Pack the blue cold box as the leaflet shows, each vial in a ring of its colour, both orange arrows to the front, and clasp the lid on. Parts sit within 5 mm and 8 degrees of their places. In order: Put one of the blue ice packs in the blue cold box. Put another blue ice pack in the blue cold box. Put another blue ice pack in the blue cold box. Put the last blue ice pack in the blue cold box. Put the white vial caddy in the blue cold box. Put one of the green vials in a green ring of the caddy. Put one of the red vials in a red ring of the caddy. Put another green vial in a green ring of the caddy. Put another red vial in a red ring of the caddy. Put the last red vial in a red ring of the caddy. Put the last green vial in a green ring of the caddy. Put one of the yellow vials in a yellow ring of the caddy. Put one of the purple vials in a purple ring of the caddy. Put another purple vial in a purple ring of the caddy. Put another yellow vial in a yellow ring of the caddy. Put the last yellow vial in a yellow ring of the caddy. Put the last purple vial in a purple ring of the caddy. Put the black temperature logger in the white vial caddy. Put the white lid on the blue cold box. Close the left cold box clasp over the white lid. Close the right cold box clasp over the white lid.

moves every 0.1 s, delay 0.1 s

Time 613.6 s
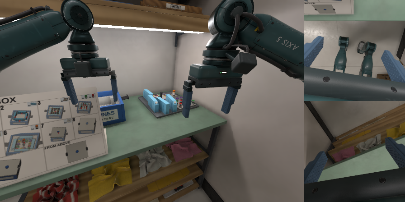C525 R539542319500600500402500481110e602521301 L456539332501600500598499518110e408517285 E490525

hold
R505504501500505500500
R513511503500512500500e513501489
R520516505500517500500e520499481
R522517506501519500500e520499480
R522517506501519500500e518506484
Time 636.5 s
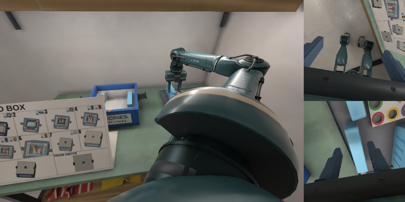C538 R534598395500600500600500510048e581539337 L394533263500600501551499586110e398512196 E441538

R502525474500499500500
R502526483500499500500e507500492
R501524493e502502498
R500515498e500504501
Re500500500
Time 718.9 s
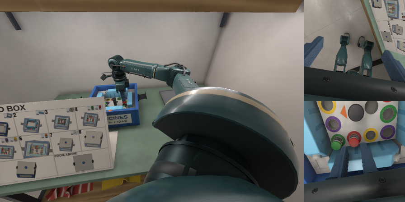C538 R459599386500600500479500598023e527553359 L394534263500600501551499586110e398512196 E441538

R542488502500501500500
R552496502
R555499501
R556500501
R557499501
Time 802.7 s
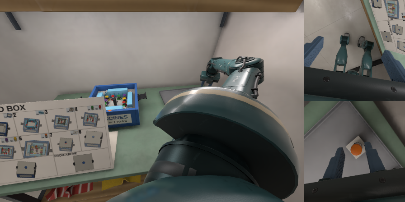C538 R598607432511592537596500472038e578540340 L394534263500600501551499586110e398512196 E441538

R502514499
R501517499
R500515500500500499500
R499509500
hold
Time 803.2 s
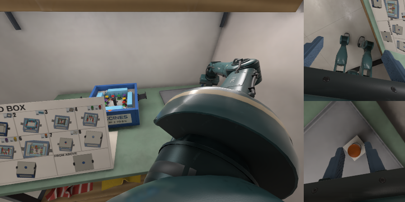C538 R598613431511592537596500472038e576541341 L394534263500600501551499586110e398512196 E441538

hold
hold
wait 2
Re502502498
R500500499
hold
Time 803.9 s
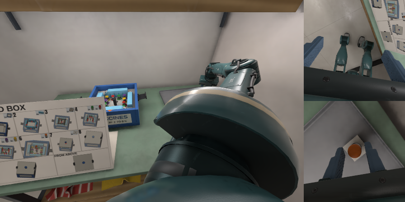C538 R598614431512592537596499472038e576542341 L394534263500600501551499586110e398512196 E441538

hold
hold
R500492501
R500483500
R500479500
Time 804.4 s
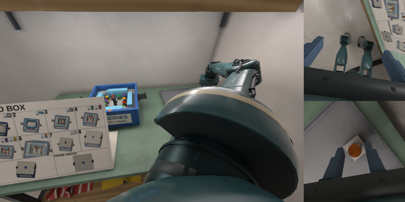C538 R598612431512592537596499472038e577542340 L394534263500600501551499586110e398512196 E441538

R500482501500500501500
R500490501
hold
hold
hold
R500509500
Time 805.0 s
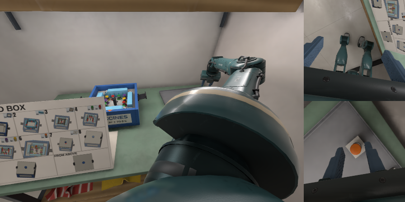C538 R598606431511592537596500472038e578540339 L394534263500600501551499586110e398512196 E441538

R500517500
R499520500500501500500
R500517500
R500510500
hold
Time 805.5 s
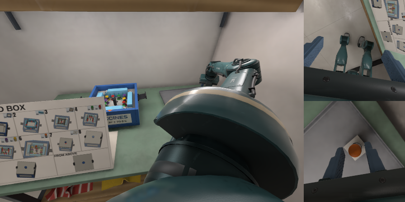C538 R598613431511592537596500471038e576542341 L394534263500600501551499586110e398512196 E441538

hold
hold
R500491500
R500483500
R500480500
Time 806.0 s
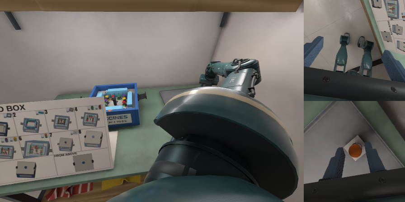C538 R598612431511592537596500471038e576541341 L394534263500600501551499586110e398512196 E441538

R499483500500499500500
R500490500
hold
hold
hold
hold
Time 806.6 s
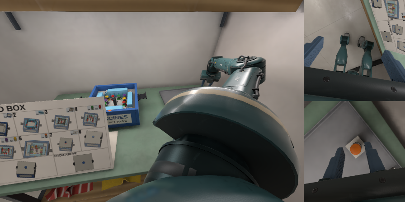C538 R598606431511592537596500472038e578539339 L394534263500600501551499586110e398512196 E441538

R500508500
R500517500
R500520500
R501517500e498508502
R500510500
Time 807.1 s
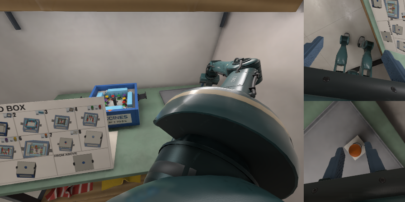C538 R598612431511592537596500472038e577541340 L394534263500600501551499586110e398512196 E441538

hold
hold
hold
R500500500500501500477
hold
R500500500
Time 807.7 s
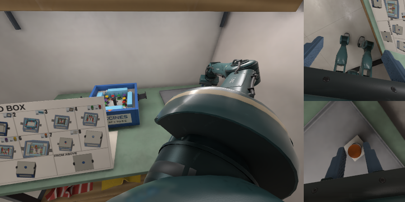C538 R598614431511592537596500471028e576542341 L394533263500600501551499586110e398512196 E441538

hold
hold
hold
R500493500500500500490
R500480500
R494470498500499500500
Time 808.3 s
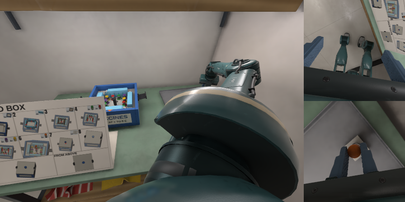C538 R598612431511592537596500471023e577542340 L394533263500600501551499586110e398512196 E441538

R485466496
R472470494500497500500
R457479492500496500500
R447487490500495500500
R444489488500495501500e505492494
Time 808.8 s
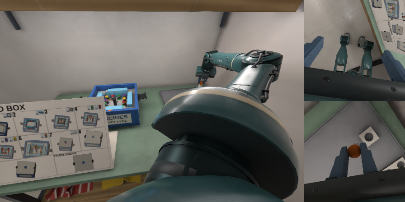C538 R584597428510592538597500476023e582534335 L394533263500600501551500586110e398512196 E441538

R444489488500494501500e503496496
R444489488500494501500
R444490488500495500500
R444490488500495500500
R444490488500495501500
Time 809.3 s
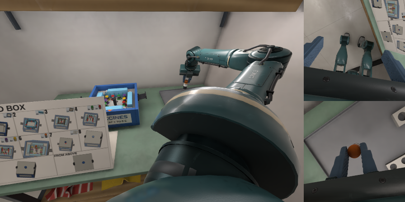C538 R552591421506592539599500486023e582530334 L394533263500600501551499586110e398512196 E441538

R444489488499495501500
R444489488499495500500
R443489488500494500500
R443489488500495501500
R444489488500495501500
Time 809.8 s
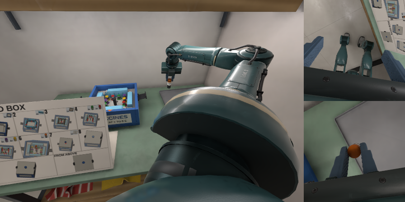C538 R525585415502592539600500495023e577532339 L394533263500600501551500586110e398512196 E441538

R444490488500495500500
R444490487500495500500
R444491487500495500500
R443493487500495501500
R443496487500495501500
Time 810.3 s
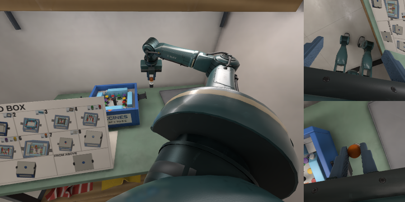C538 R496580408499592539600500504023e563541350 L394533263500600501551500586110e398512196 E441538

R443498488500495500500e457515517
R443500488500495500500
R443500487500494500500
R443501486500494500500
R443500487500495500500
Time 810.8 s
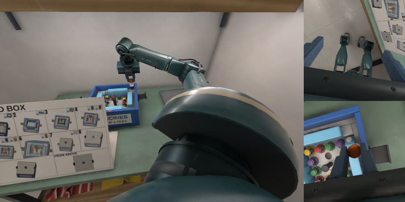C538 R466579401495592538599500514023e540549358 L394534263500600501551499586110e398512196 E441538

R446503487500495500500
R453506489500495500500
R465515492501496501500
R480529495
R492537498
